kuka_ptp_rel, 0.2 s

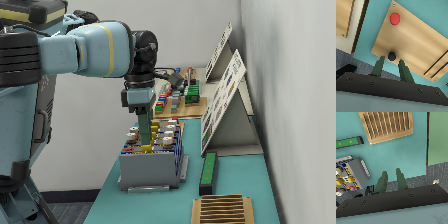R joints 124 70 -110 124 93 -85 -121, 376 -330 207, 0 -2 -100, -10 -99 2, 24. L joints 104 78 -115 117 -102 67 -129, 354 406 57, 0 -1 -100, 16 -99 1, 39. Torso joints 485. Base. Camera 440 -1474 572, -1 97 -26, 100 -1 -9

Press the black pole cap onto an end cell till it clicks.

L: PTP_REL {A1 -0.22, A2 -0.14, A3 -0.07, A4 -0.19, A5 -0.11, A6 -0.26, A7 0.02}
